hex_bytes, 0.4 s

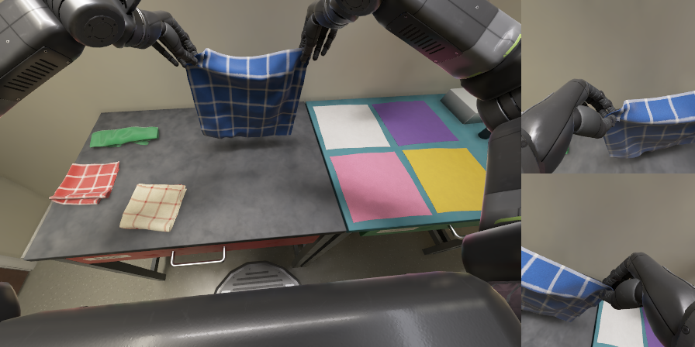R 106 237 496, -13 97 18, 5 -18 98, 0, tips 16 39 125, 22 51 126, 5 47 125, -13 47 122, -28 49 110. L -157 237 472, 43 87 26, 23 18 -96, 0, tips 16 -43 122, 21 -58 125, 4 -58 125, -13 -53 122, -27 -55 109. Base. Head -5 56. Camera 1412, 0 84 55, 100 0 0

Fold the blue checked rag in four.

800800800800800800FFF8008008008008008008008008008008008008008008007FD8018058047FB812FFF800800800800800800800800800800800800800800800800800800800800
